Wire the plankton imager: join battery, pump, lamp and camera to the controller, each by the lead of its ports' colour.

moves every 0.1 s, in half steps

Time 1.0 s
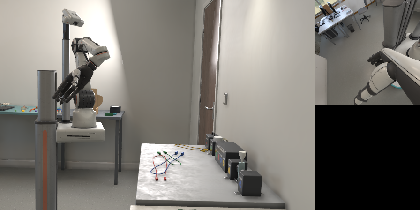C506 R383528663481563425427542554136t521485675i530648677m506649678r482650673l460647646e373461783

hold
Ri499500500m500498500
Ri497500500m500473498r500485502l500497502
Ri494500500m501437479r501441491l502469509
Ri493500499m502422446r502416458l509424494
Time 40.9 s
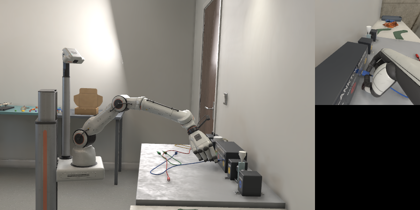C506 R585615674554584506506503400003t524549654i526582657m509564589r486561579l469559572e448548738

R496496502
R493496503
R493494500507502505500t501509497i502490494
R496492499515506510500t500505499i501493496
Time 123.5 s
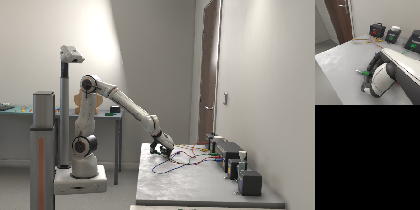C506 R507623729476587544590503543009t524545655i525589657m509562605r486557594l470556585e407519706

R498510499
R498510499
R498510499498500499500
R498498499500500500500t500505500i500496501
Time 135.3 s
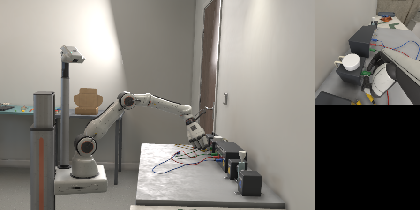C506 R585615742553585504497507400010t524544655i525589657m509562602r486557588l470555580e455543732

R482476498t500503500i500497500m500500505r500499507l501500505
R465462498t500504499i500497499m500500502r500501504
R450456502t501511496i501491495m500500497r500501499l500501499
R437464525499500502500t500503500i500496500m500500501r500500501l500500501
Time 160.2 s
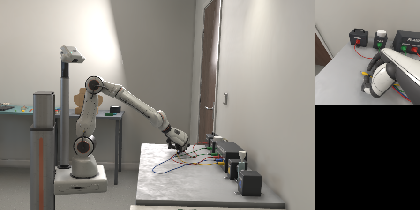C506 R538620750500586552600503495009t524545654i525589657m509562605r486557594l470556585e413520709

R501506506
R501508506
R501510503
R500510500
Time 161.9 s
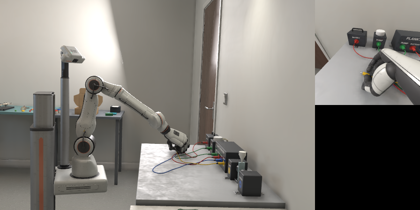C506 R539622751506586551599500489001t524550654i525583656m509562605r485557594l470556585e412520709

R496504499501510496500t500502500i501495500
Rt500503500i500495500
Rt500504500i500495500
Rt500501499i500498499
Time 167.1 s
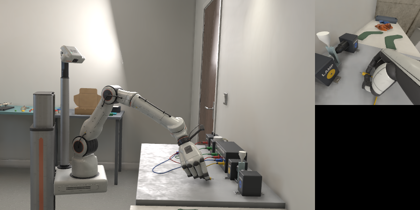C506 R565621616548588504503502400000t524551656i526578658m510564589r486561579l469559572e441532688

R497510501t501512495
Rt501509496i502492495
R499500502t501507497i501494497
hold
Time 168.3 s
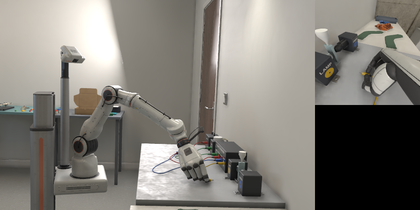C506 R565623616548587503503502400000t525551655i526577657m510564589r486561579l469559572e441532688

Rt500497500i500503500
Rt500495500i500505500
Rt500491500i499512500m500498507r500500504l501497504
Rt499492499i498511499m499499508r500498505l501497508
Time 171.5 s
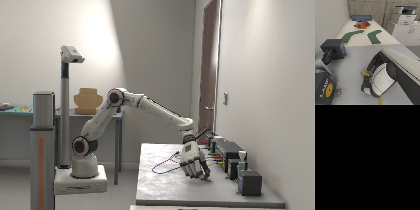C506 R565620617550585483463504407009t524545655i525588657m509562606r486557594l470556584e448535692

R499510502500502500500
R497510501
R497510501
R497508501
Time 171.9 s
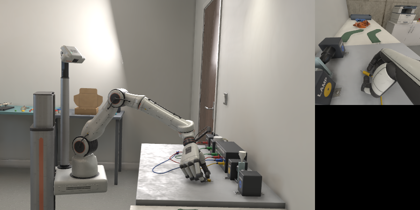C506 R565623617550585483462503408009t524545655i525588657m509562606r486557594l470556584e449536691

R499510502
R499510502
R499512502t500502500
R499498502t500505500i500496501
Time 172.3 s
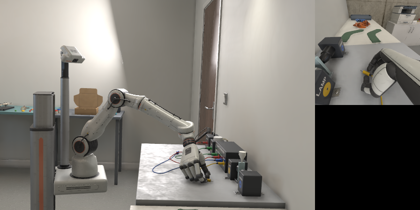C506 R565624617550585482462503407008t525545655i525588656m509562606r486557594l470556584e449536691

hold
R500498500t500504500i500496500
Rt499503500i500495500
Ri500495500
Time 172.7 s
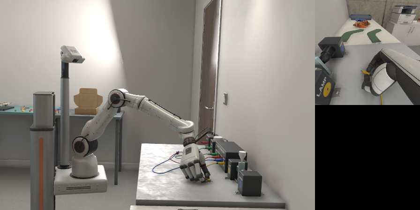C506 R565623617550585482462503408000t524551655i526583657m509562606r486557594l470556584e449536691

Rt500503500
R497500501498504499500t500503500i500495500
R498500503497510501500t501501499i501498499m500500499r500500499
R498500503496514502500t501504497i501495497m500500496r500500496l500500497
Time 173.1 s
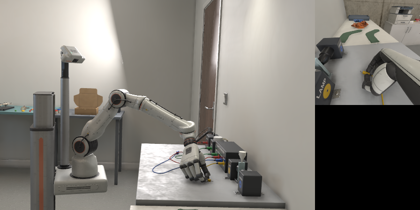C506 R565623617549585479458502409000t524552655i526580657m509562605r486557594l470556584e450537691

R499502502496516502500t501508495i502492494m500499495l501500496
R500502500497512501500t501509496i501492495m500500495r500500496
Rt501509497i502491496m500500495r500500496l501501496
Ri501491496m500500496r500500496
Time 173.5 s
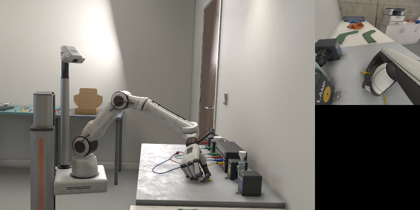C506 R565624617547585475452500412000t524553653i527579656m509562598r486557588l470556579e454539692

Rm500500496r500501496l500501497
Rm500500496r500501496l500501497
Rm500500496r500501496l500501497
Rm500500496r500501496l500501497
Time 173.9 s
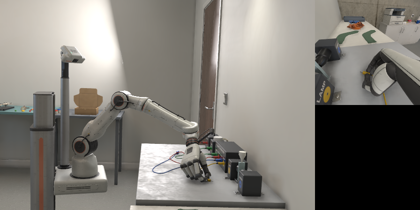C506 R565624617547585475452500412000t524553654i526579656m509562593r486558583l470558575e453539692

R499494502m500501496r499501497l500501497
R499484502
R499466502500498500500t501507497i501492496m500502498r499502498l500501498
R498446506502492501500t501504499i501495498m500502498
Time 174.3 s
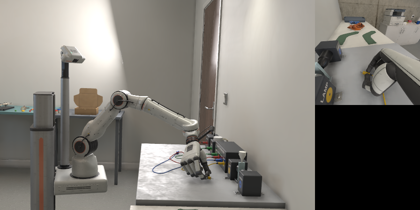C506 R565619617547585475453500412000t524553654i526579656m509563590r486559581l469559573e453539692

R499440512504484501500t501503499i501496498m500501499r500502498
R503452517504474501500r500502499
R504470519504470501500
R504482522504468501500
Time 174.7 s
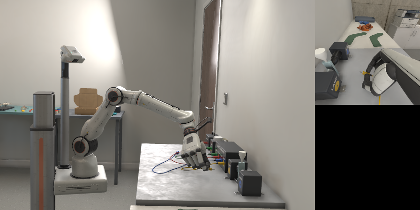C506 R566611622549586487471503404000t525553654i526579656m509564589r486561579l469559572e446534693

R507488522506466502500t501505498i501495498
R510496521506468502500t501506497i501494497
R520502521505470503500t501507497i501493497
R534514518503474502500t501508496i501492495
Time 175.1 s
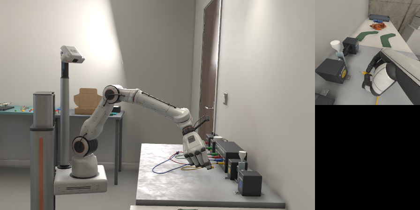C506 R570611627549587502493506400000t525553654i526579656m509564589r486561579l469559572e442531693

R539518514503482499500t501507497i501493496
R532518507503492499500t501508496i502492495
R519510504t501509496i502491495
R507504500t501508496i502493496
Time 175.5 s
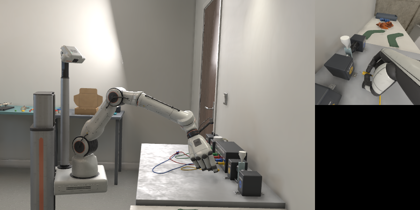C506 R577614628548588506499507400000t525553654i526579656m509564589r486561579l469559572e447535691

Rt500504498i500496498
R497498501t500503498i500497498
hold
hold
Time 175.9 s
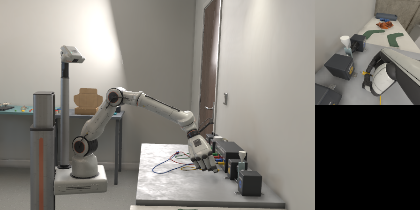C506 R577615628548587506499507400000t524552654i526579656m509564589r486561579l469559572e447535691

R508496503500496500500t501504499i501496499
R521496505
R525498505499496502500
R525498505499496502500
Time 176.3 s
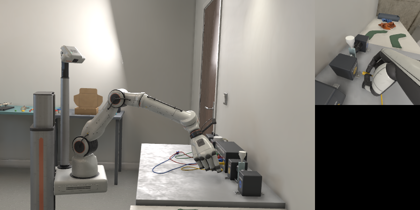C506 R581615629547588507502507400000t525552655i526579657m509564589r486561579l469559572e449537691

R521496505
R518494502
R513496502t500505498i500495497
R509496501
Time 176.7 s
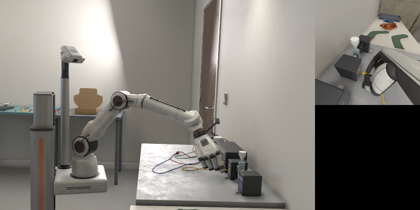C506 R585614630547588507502507400000t524552655i526579657m509564589r486561579l469559572e453539690

R509498501499498497500
R506498502
R503498502
Rt501506498
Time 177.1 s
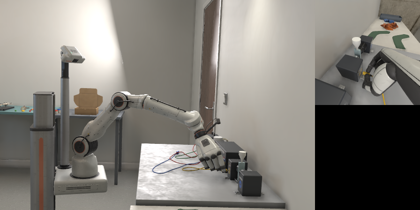C506 R586614630548588507503507400000t524553655i526579657m509564589r486561579l469559572e454540690

Ri501494497
Rt502508497i502492496
Rt502509496
Rt502510496i502490495
Rt502514493i502486492m500500501l500500501
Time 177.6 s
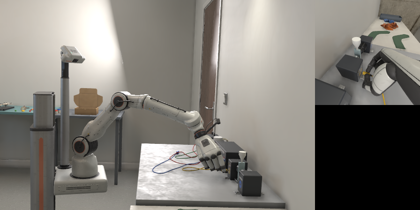C506 R586614630548588507503507400000t524553655i526579657m509564589r486561579l469559572e454540690

Rt504524487i504477485m500499502r500499502l501499502
R500496500t506533479i507469477r500500501l501500501
R502496501
R503496502t506533478i507468476m500501499r500501499
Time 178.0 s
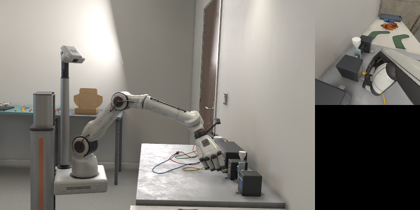C506 R586614630548588507503507400000t524554655i526579657m509563591r486561581l469559573e454540690

R506496502l500500499
R508496503r499500498
R509496504
R508496503
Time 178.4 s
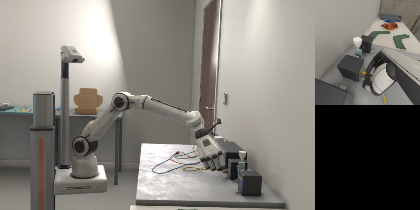C506 R588614630548588507503507400000t523554655i526579657m509564590r485561579l469559572e455541690

R508496503
R511496502
R512496503
R514496505
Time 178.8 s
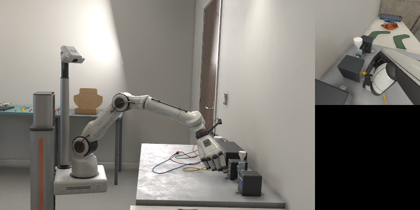C506 R588615630547588507503507400000t522554654i526580657m509564590r485561579l469559572e456542689

R514496505
R514494505t509532480m500500499
R517494504
R515496506
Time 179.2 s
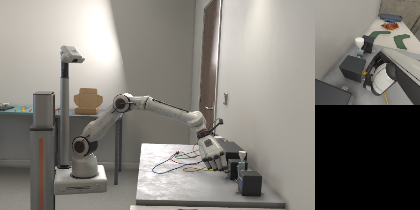C506 R590615630547588507502507400000t521555654i526580658m509564589r485561579l469559572e457543689

hold
hold
R509496504
R505496503
hold
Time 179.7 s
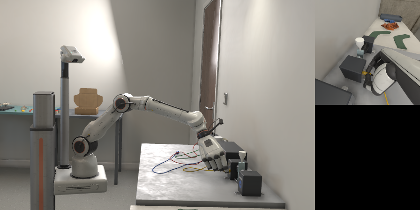C506 R590615630548588507503507400000t521555654i526580658m509564589r485561579l469559572e457543689

R505496503
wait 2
R501498503500500500500
R499500502t507525485i506474483
R497500501t502509496i502490495
Rt500499500i500501500
Rt500499500
Rt500498500i500503500
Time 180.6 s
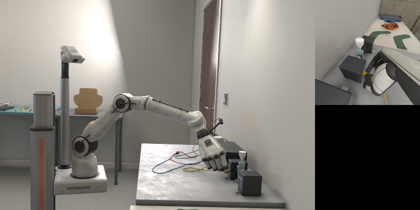C506 R590614630548588507503507400000t521554655i526581658m509564589r485561579l469559572e457542689

Rt500498500
Rt500494500i499506500m500499503r500499502l500499502
Rt502491500i499507499m500499508
Rt503493500i499505499m500499508r500497509l501497507
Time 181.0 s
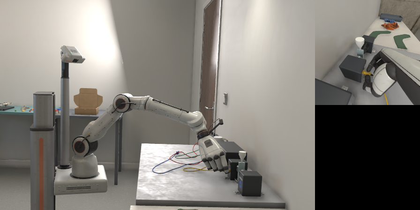C506 R590615630547588507503507400005t522548654i525586657m509563592r485560581l468558574e457543689

Rt503498500i500501499m500500509r500498506l501499505
R497496501i500499500m499500508l502497505
R490486500m500500503r500500503l501499506
R480474501t500498500i500502500m500500503
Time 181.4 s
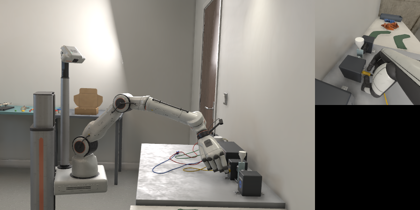C506 R589614630547588507503507400008t524546654i525588657m509563602r485558588l469555580e456542689

R460458502t500496500i500503500m500500503r500500503
R443452509500496500500t500497500m500500503r500500503
R436460536500484500500t500497500i499503500m500499502r500500503l501500501
R436474568499472502500t500498500m500499501r500500503
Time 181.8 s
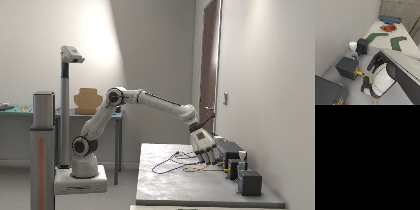C506 R579606633548587509508506401013t524543654i525591657m509562605r486558592l469555584e445533693

R443490587499464502500r500499502
R450498591498462499500
R454502592500462500500
R454500595500462500500
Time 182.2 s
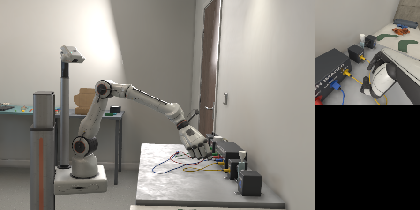C506 R567605653544588520534504406015t524541655i524593657m509562605r486557594l470555585e428524699

R456500593501460498500
R454500595501460498500
R454500595501460498500
R454500595503460499500
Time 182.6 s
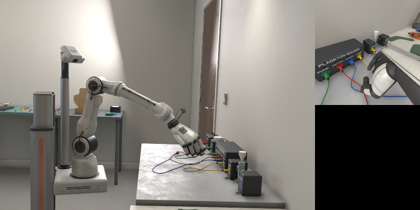C506 R557606674538587530559502419015t524541655i524593657m509562605r486557594l470555585e415520704

R456502593503460499500
R457500594501460498500
R459500595503460499500
R458500597503458499500
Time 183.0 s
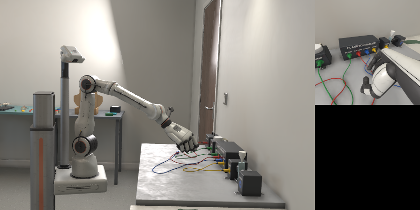C506 R547606695529587540580501440015t524541655i524593657m509562605r486557594l470555585e405519707

R459500595503458499500
R457500594504460498500
R458504597504460498500
R459508595503462499500
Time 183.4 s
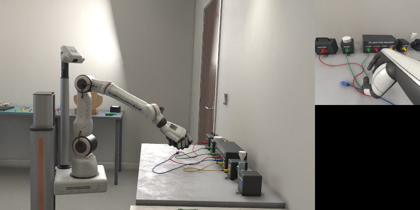C506 R537607716517587546594500465015t524541655i524593657m509562605r486557594l470555585e398519708

R468520585503468499500
R477530572503476499500
R488536550504484501500
R498532528
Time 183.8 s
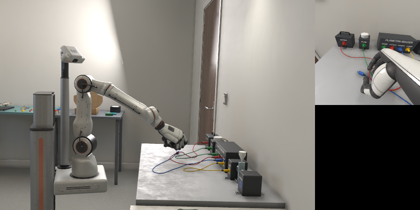C506 R532613731509587549598500483015t524541655i524593657m509562605r486557594l470555585e399519708

R500520510
hold
R500498500
hold
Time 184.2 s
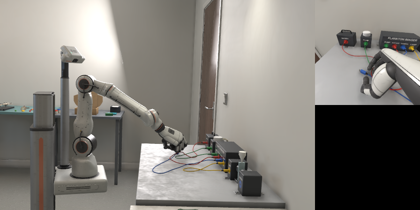C506 R532616732508586550599500483015t524541655i524593657m509562605r486557594l470555585e400519708

hold
hold
R500498500
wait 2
R508502510
R514506522
R514512522
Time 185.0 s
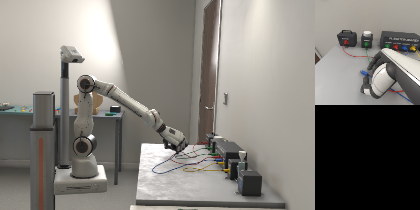C506 R534617735508586550599500484015t524541655i524593657m509562605r486557594l470555585e402519708

R509516516
R504514508
R499512504
R492506502
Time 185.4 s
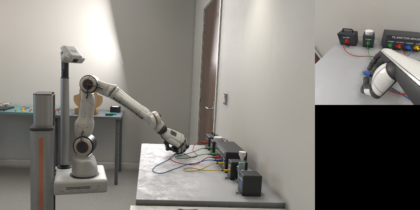C506 R535620737508586550599500484015t524541655i524593657m509562605r486557594l470555585e405519708

R485500504
R482496505
R479494505
R478496507
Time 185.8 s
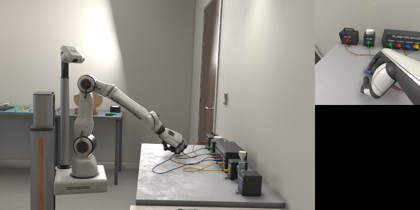C506 R532620738509586550599500483015t524541655i524593657m509562605r486557594l470555585e402519708

R476500507
R476504507
R476502507
R481492506
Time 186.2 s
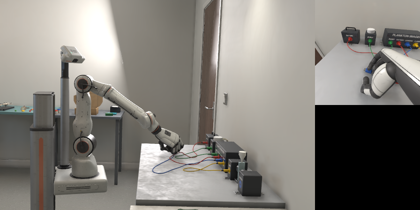C506 R526620740509586550599500483015t524541655i524593657m509562605r486557594l470555585e397519708

R489480502i500499500
R503484485
R515490467t500501500
R520498460
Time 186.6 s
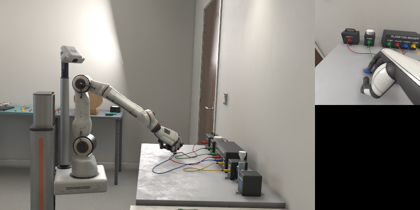C506 R527617737508586550599500483015t524541655i524592657m509562605r486557594l470555585e396519708

R518498464
R509498480
R503498492
hold
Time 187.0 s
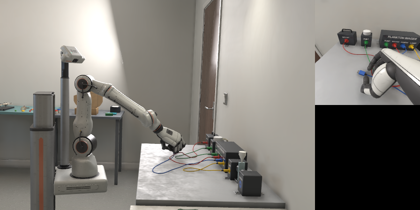C506 R529617732508586550599500484014t524542654i524592657m509562605r486557594l470555585e398519708

hold
Rt500499500
R502500504t500501500i500499500
R503502507498502499500
R504504508t500501500
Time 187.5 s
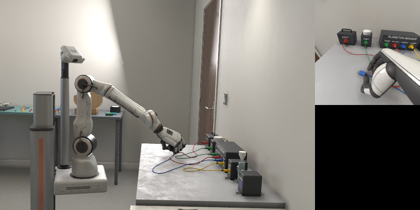C506 R530618733509587549598500483013t524542655i524592657m509562605r486557594l470555585e399519708

R504504508
R504506508501502498500
R504504508
R504504508500502500500
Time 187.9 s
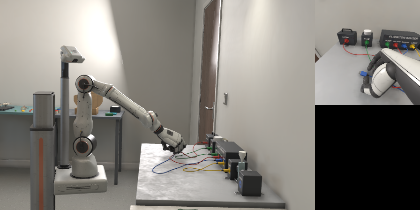C506 R531619735510586550598499482013t524542655i524592657m509562605r486557594l470555585e400519708

R504504508
R503506507500502500500
R503506507
R504506505
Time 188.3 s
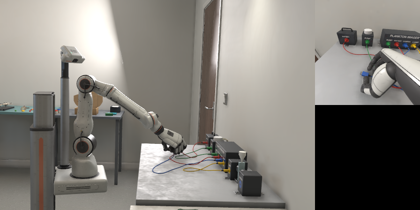C506 R532620737510586549598500481013t524542655i524592657m509562605r486557594l470555585e401519708

R503508502
R501508503
R499510502
R500510500501502498500
